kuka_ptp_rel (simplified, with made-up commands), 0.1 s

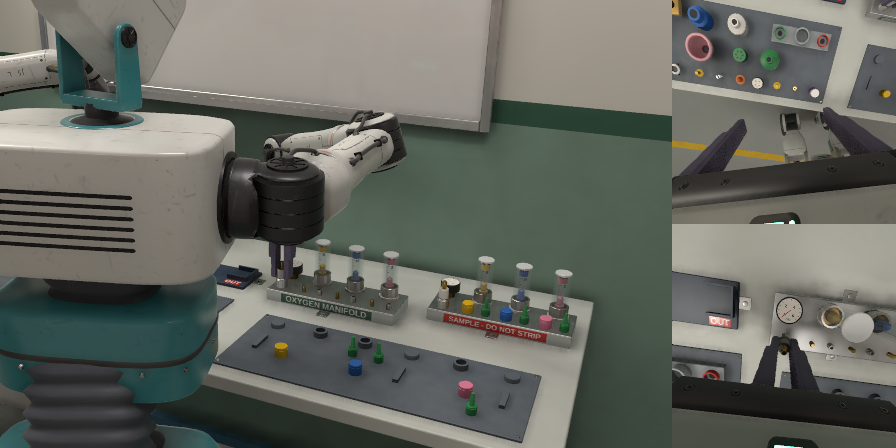R joints 93 22 -109 68 -80 74 -118, 566 -152 823, 0 0 -100, -30 -95 0, 17. L joints 104 40 -83 117 -73 99 -101, 366 141 1008, 0 0 -100, 0 -100 0, 128. Torso joints 324. Base. Camera -821 -373 1435, 94 8 -34, 9 -100 3

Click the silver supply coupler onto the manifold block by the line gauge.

R: PTP_REL {A1 -0.02, A2 -0.02, A3 0.00, A4 -0.07, A5 0.02, A6 0.00, A7 -0.05}
R: GRIP(0.8)
L: PTP_REL {A1 -0.01, A2 -0.03, A3 -0.01, A4 -0.05, A5 -0.01, A6 0.01, A7 -0.02}
